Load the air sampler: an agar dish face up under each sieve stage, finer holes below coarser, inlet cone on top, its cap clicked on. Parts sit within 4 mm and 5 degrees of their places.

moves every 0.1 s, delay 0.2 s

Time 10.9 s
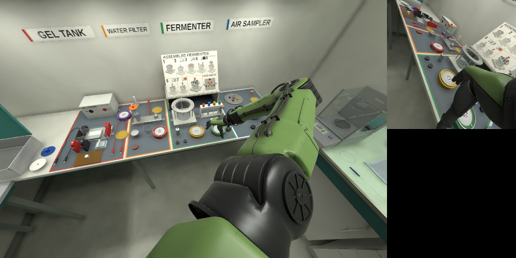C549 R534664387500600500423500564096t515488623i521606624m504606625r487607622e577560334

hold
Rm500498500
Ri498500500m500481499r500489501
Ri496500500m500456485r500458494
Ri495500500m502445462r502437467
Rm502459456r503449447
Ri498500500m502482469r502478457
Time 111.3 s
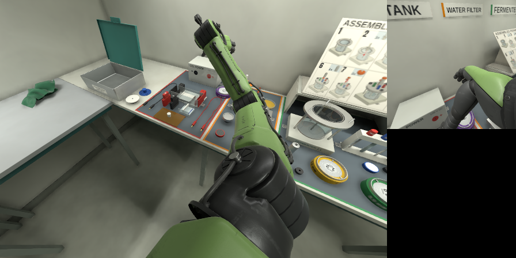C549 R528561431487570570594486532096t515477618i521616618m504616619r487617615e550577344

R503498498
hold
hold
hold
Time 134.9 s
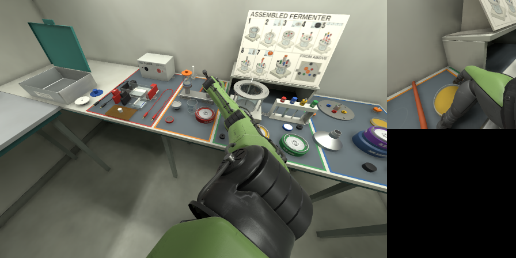C549 R533625450475573564593500536069t515488623i515602625m506544574r490540567e544594339

Rt500503501i500500501r500500499
Rt500507502i500496502m500500498r500500498
Rt499510502i500490502m500500497r500500497
Ri500488501m500500497r500500497
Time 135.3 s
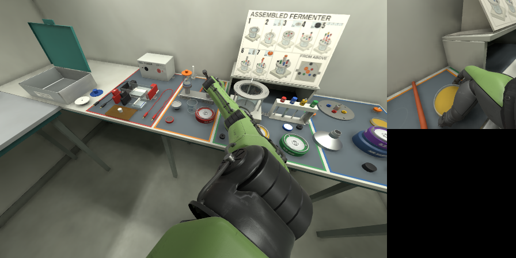C549 R533625450475573564593500536058t516496624i515596626m506544574r490540566e544593339

Rt499510501m500500497r500500497
Rm500500497r500500497
Rm500500497r500500497
Ri501491501m500500497r500501497
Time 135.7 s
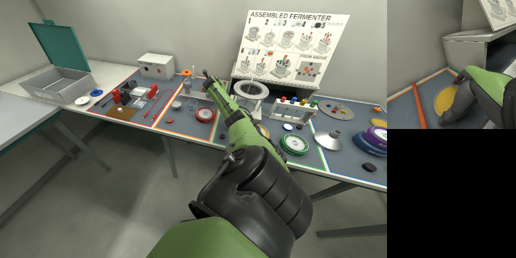C549 R533625450475573564593500536056t516497625i515593626m506544570r490540562e544593339

Rt499505501i500495501m500500499r500500499
Rt501500500i499500500m500500502r500500502
Rt500498500i499501500
Rt500497500i500502500
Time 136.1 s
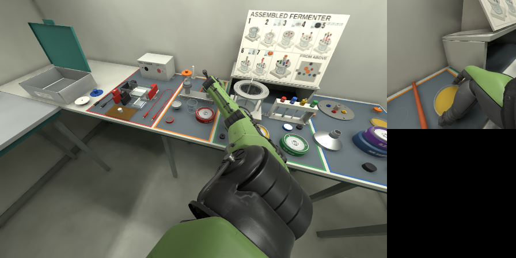C549 R533625450475573564593500536057t516497625i515594626m506544567r490541560e544593339

Rt500497500i501500501
Rt500495499i501507499m500500501r500500501
Rt499495499i500508498m500500503r500500503
Rt499496499i500508498m500500503
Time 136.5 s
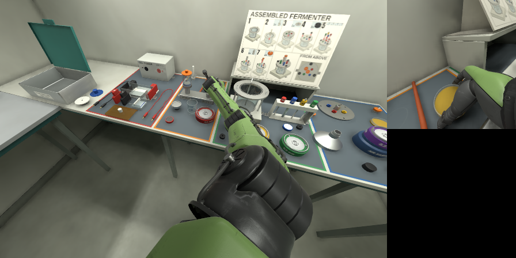C549 R533625450475573564593500536062t516493625i515596626m506544570r490540562e544594339

Rt499497499m500500503r500500503
hold
Ri500502499
R500500500
R499501499500499499500
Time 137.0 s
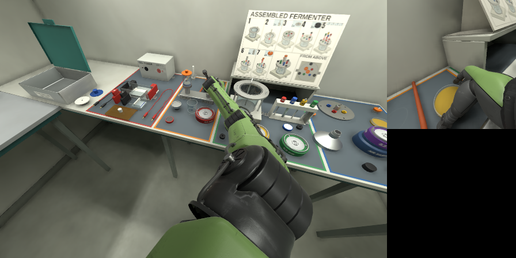C549 R533625450475573564593500536071t515488623i515603625m506544574r490540566e544593339

R499502499501498499500
R499502498501498499500
hold
hold
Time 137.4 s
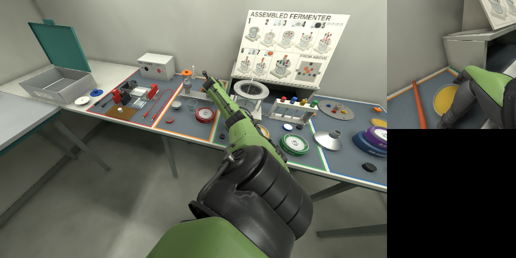C549 R533626450475572564593499537070t515488623i515601625m506544574r490540566e545594338

R500500500
hold
R500500500
Rt500508501i500493500
Rt500511501i500489500
Rt500513501
Rt499505501i500500501
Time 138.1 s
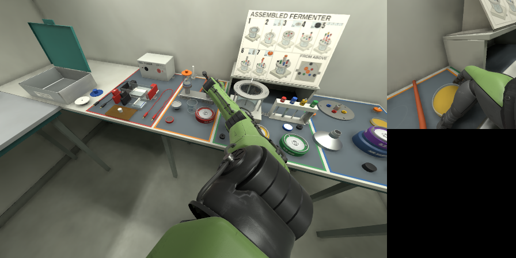C549 R533626449475572564593499538068t515489623i515600625m506544574r490540566e545594338

Rt499508502i500496502m500500498r500500498
Rt499511502i501489502m500500497r500500497
Ri500488501m500500497
Rt499511501m500500497r500500497
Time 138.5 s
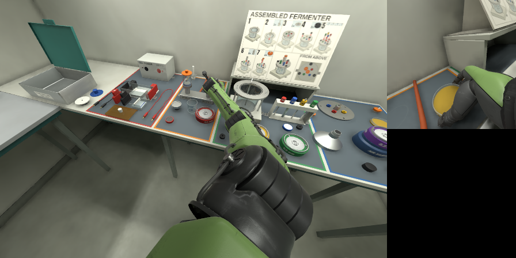C549 R533626450475572564593499538058t516496624i515595626m506544573r490540565e545594338

Rt499512501m500500497r500500497
Rm500500497
Rm500500497r500501497
R501496499
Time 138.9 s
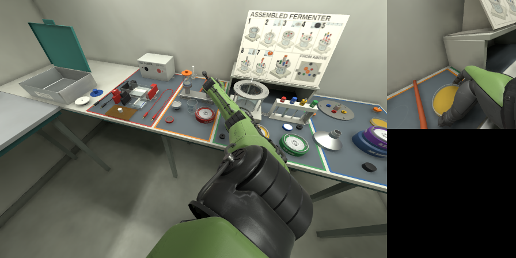C549 R533626450475572564592499538057t516497625i515593626m506544569r490540561e545594338

R501489499500502499500m500500497r500501497
R501483500500503500500
R500481500500503500500
R499485499t500511501m500501498r500501499
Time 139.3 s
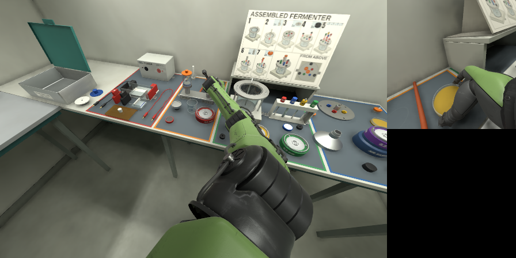C549 R533623449476573565593498536057t515497624i515594626m506544565r490542558e545594338

hold
hold
R500500500
hold
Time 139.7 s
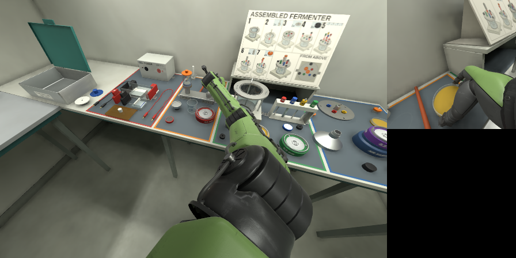C549 R533619449477573565594498534057t515497624i515594626m506545563r490543556e545592339

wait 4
R499485500500502500500
R498470499500503500500
R498457498500504500500
R498452495500504500500
R497447493501503500500
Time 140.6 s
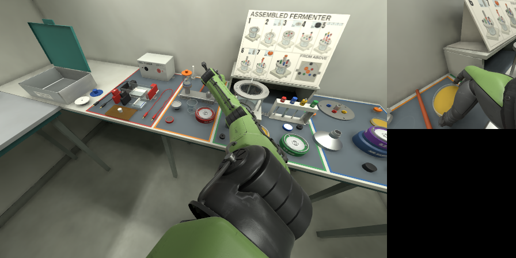C549 R533613449479573565595499532057t515497624i515594626m506545563r490543556e545590340

R496447491500502500500
R495450489
R494456489
R495465490
